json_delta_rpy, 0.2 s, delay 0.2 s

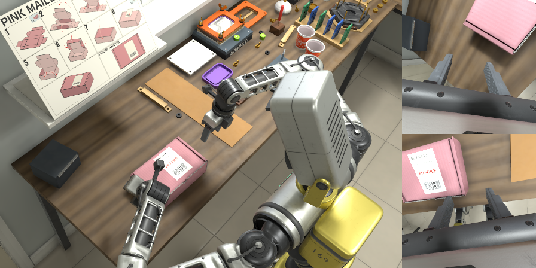R 432 -86 173, 12 13 -98, 4 -99 -13, 60. L 451 230 149, 54 -13 -83, -82 -29 -49, 60. Base. Camera -48 621 1303, 35 -48 -80, -74 -67 8

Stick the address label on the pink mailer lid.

{"right": {"position": {"x": -0.6, "y": -4.8, "z": 2.0}, "rotation": {"roll": 0.4, "pitch": -0.4, "yaw": 0.0}}}
